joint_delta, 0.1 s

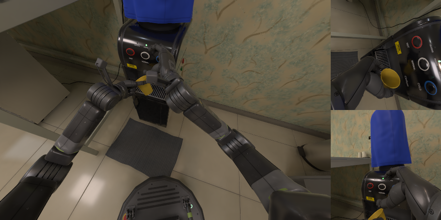R joints 60 19 -43 119 -14 -62 89, 643 -14 843, 68 57 -46, 72 -39 57, 70, tips 15 4 124, 24 89 125, 6 89 125, -9 40 66, -22 39 60. L joints 57 22 -38 108 23 -70 135, 658 37 717, 48 -83 -30, -59 -55 58, 37, tips 14 -7 124, 15 -76 125, 6 -44 68, -10 -41 61, -21 -40 55. Torso joints 78. Base. Head -8 38. Camera 252 -12 1113, 51 -11 -85, -13 -99 5

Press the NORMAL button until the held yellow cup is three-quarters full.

R539488453466463473453501t500499500i500500500r500500499l500500500 L479501463477410545478485t500495500i500505499m500500500r500501500l500500500 B500500500 E501500
